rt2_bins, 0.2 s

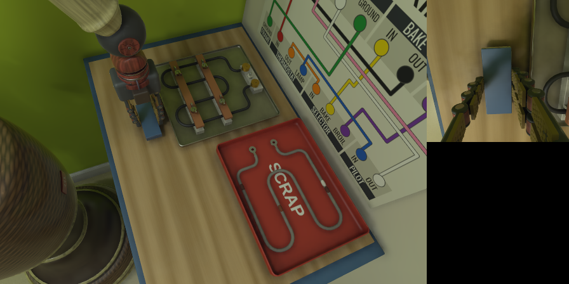R 455 83 47, 1 0 -100, 100 8 1, 41. Camera 473 -305 651, 19 41 -89, 95 -30 7

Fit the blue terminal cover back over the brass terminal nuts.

0 138 129 151 128 128 128 195
